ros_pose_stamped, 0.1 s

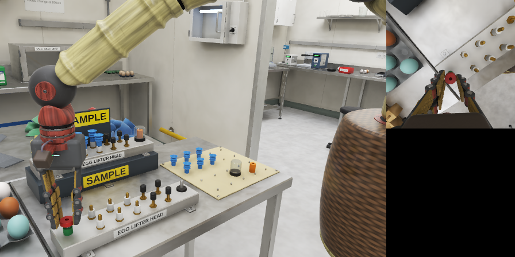R 438 661 931, -1 0 -100, -51 -86 1, 27. Base. Camera -159 793 1319, 75 -59 -31, -60 -80 5
pose: {position: {x: 0.4383, y: 0.6613, z: 0.9314}, orientation: {x: 0.965, y: -0.263, z: -0.004, w: 0.003}}
gripper: {position: 0.0275}
base: {forward: 0.0000, left: 0.0000, turn_left: 0.000}

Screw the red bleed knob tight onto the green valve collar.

pose: {position: {x: 0.4389, y: 0.6618, z: 0.9292}, orientation: {x: 0.868, y: -0.496, z: -0.001, w: 0.004}}
gripper: {position: 0.0004}
base: {forward: 0.0000, left: 0.0001, turn_left: 0.000}
